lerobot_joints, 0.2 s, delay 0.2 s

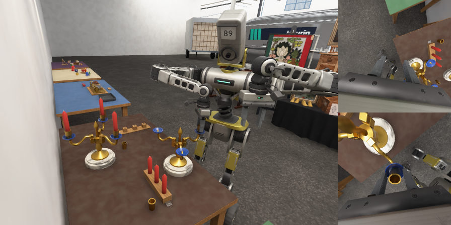R joints 98 20 -100 119 -88 81 -33, 318 -22 971, 3 -1 -100, -75 -67 -1, 43. L joints 114 49 -95 95 106 -102 -98, 450 240 1131, 0 0 -100, 57 -83 0, 48. Torso joints 439. Base. Camera 1133 344 1418, -75 -53 -38, -59 81 4
{"right_j1.pos": 98.1, "right_j2.pos": 19.6, "right_j3.pos": -100.2, "right_j4.pos": 119.0, "right_j5.pos": -88.3, "right_j6.pos": 80.5, "right_j7.pos": -33.0, "right_grip.pos": 39, "left_j1.pos": 113.6, "left_j2.pos": 48.8, "left_j3.pos": -94.7, "left_j4.pos": 94.9, "left_j5.pos": 106.5, "left_j6.pos": -101.6, "left_j7.pos": -98.4, "left_grip.pos": 44, "t1.pos": 439.1, "forward.pos": 0.0, "left.pos": 0.0, "turn_left.pos": 0.0}

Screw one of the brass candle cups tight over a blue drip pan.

{"right_j1.pos": 98.1, "right_j2.pos": 19.4, "right_j3.pos": -100.2, "right_j4.pos": 118.9, "right_j5.pos": -88.3, "right_j6.pos": 80.7, "right_j7.pos": -35.5, "right_grip.pos": 20, "left_j1.pos": 113.6, "left_j2.pos": 48.8, "left_j3.pos": -94.7, "left_j4.pos": 95.0, "left_j5.pos": 106.5, "left_j6.pos": -101.6, "left_j7.pos": -98.4, "left_grip.pos": 44, "t1.pos": 439.1, "forward.pos": 0.0, "left.pos": 0.0, "turn_left.pos": 0.0}
